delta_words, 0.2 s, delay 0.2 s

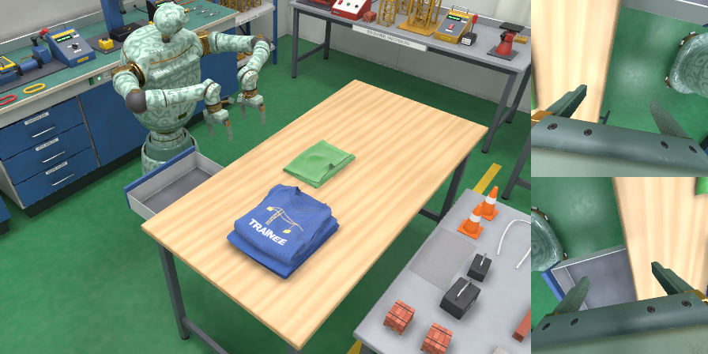R -201 1113 1589, 16 98 -14, 74 -21 -64, 108. L -65 1131 1744, 10 99 -9, -75 14 65, 110. Base. Camera 2033, -1 65 76, 100 1 0

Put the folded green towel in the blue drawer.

R right 0 L right 0 B519511500
